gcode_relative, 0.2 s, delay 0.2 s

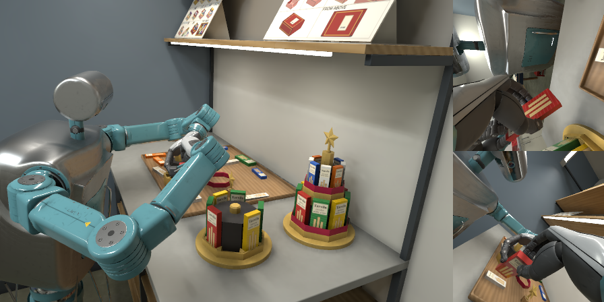R 459 -36 218, -15 57 -81, -24 77 59, 24, tips 15 27 125, 21 65 126, 4 67 125. L 445 8 169, 18 -67 -72, 96 26 0, 40, tips 15 -17 124, 21 -72 125, 4 -73 125. Base. Camera 527 -943 568, 5 95 -32, 100 -4 3

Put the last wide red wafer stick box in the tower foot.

T1 G91 G1 X0.0 Y0.0 Z0.0 A0.0 B0.0 C0.0 S9.4
T1 M100 (thumb) 0.0 1.4 0.0
T1 M100 (index) 0.0 -0.7 0.2
T1 M100 (middle) 0.0 -3.1 0.1
T2 G91 G1 X0.0 Y0.0 Z0.0 A0.0 B0.0 C0.0 S25.7
